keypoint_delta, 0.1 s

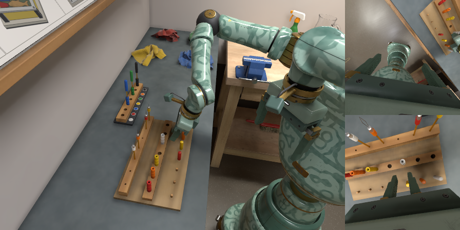R 35 632 599, -35 94 7, 18 -1 98, 28. L 258 389 372, 0 100 0, -41 0 91, 110. Base. Camera 1587, 3 67 74, 100 -4 0

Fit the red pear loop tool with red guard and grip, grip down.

R514511465500501498500501498 L500500500500499500500499500 B500500500
